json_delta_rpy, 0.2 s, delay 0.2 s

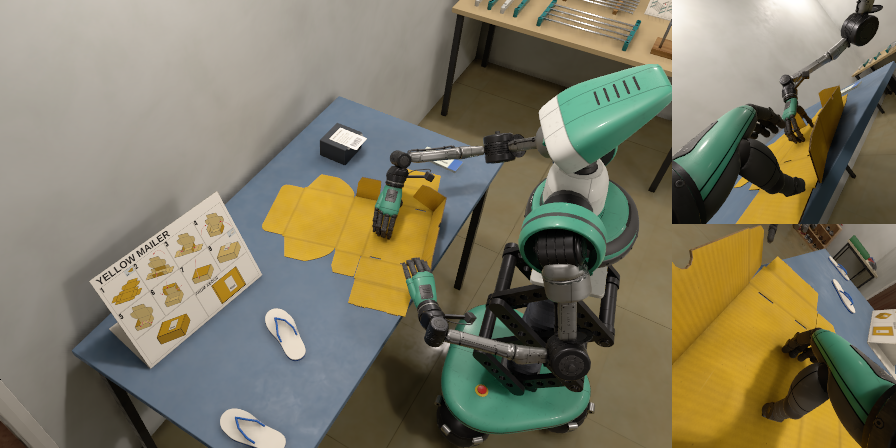R 513 -27 16, 1 1 -100, -4 100 1, 80, tips 15 -2 124, 21 93 126, 4 93 125, -12 95 122, -28 96 106. L 359 201 84, 36 -63 -69, -34 60 -72, 80, tips 15 0 124, 21 -94 125, 4 -95 125, -12 -95 122, -28 -95 107. Base. Camera 207 1252 1462, 24 -62 -74, -93 -37 0

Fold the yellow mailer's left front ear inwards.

{"right": {"grip": 0.82, "thumb": {"thumb_x": -0.1, "thumb_y": -1.1, "thumb_z": 0.3}}, "left": {"position": {"x": -2.2, "y": -21.9, "z": -6.2}, "rotation": {"roll": -0.2, "pitch": -0.3, "yaw": 1.0}}}
